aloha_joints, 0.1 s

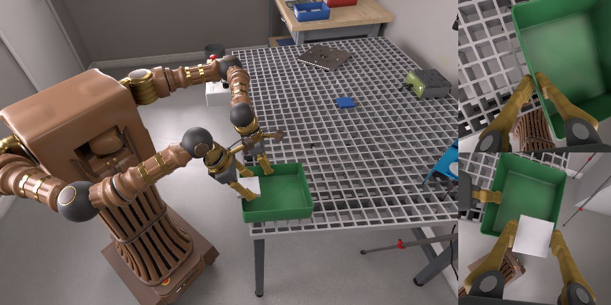R joints 90 -13 109 57 67 75 23, 558 201 138, 36 39 -85, 71 -70 -2, 59. L joints 91 63 92 109 69 78 90, 528 333 62, 43 7 -90, 62 -75 24, 2. Torso joints 331. Camera 866 -137 732, -52 47 -71, 73 68 -8
[1.585, 1.101, 1.612, 1.907, 1.211, 1.354, 1.575, 0.02, 1.571, -0.229, 1.895, 0.986, 1.175, 1.305, 0.403, 0.59, 0.331]

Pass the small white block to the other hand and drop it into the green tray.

[1.562, 1.055, 1.585, 1.988, 1.153, 1.360, 1.715, 0.00, 1.538, -0.228, 1.861, 0.997, 1.153, 1.291, 0.417, 0.50, 0.332]
